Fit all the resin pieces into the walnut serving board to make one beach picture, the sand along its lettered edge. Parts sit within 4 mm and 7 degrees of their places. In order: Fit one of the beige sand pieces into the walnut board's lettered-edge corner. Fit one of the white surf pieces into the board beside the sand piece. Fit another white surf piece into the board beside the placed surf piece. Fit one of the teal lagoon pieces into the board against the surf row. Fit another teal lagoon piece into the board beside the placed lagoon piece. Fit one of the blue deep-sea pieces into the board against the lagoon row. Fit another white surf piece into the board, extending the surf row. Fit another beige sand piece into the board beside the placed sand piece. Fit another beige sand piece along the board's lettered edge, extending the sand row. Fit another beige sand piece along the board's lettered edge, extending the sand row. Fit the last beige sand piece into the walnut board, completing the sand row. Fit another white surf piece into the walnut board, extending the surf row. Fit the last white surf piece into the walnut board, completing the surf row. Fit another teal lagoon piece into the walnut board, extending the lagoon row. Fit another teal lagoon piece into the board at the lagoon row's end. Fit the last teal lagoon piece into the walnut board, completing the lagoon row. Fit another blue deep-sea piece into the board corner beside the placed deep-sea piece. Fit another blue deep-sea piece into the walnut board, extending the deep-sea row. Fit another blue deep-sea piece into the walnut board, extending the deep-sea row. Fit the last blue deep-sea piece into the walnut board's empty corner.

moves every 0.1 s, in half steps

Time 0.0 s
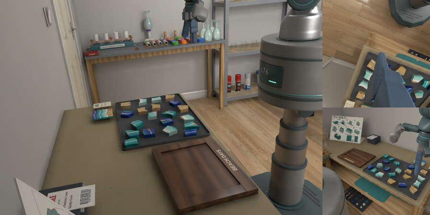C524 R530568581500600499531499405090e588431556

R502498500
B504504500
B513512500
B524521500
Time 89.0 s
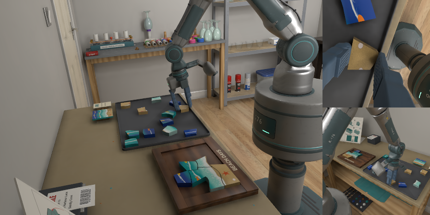C524 R519629530520598504596479521042e564489524

R502494500500500502495
R502476500
R503458495500502500500
R506454480500512500500
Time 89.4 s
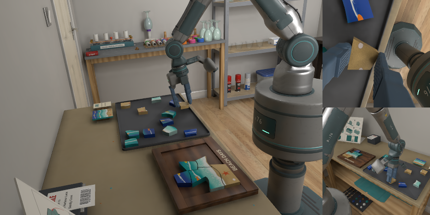C524 R519623529520598503596480519042e567487524

R512462459500526500500
R520476420500548500500
R525488386498568500500
R522494364498580500500
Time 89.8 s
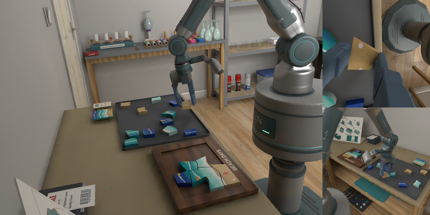C524 R522619511520598496596480481042e572483518

R518498357498586500500
R514500356498590502500
R509498361497590503500
R504496366495590503500
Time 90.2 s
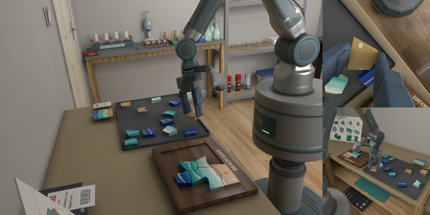C524 R525619481513598486565481426042e575482508

R499496371497590503500
R496498376497590503500
R493498381497590503500
R490498388497590503500
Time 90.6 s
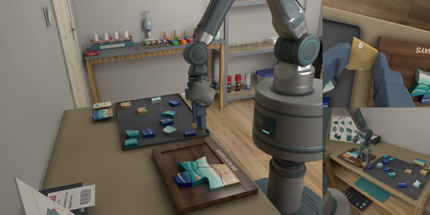C524 R524619456501598481506481402042e578483497

R490496396497588503500
R492496408497584503500
R494496417498580502500
R494498424498578502500
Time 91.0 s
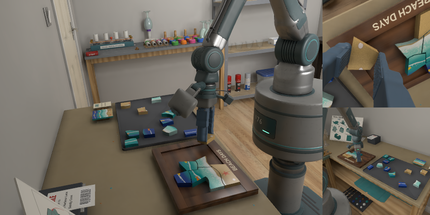C524 R523619437490598484449481416042e581484487

R497498429498578502500
R502498434498580502500
R507498437498580502500
R509502447498570502500
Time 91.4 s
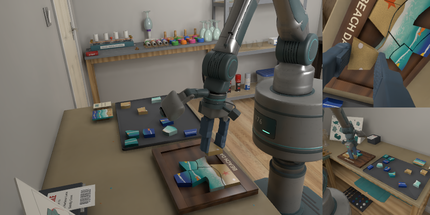C524 R524620422482598492412480457042e583488477

R506506464498550502500
R506506480498530500500
hold
hold
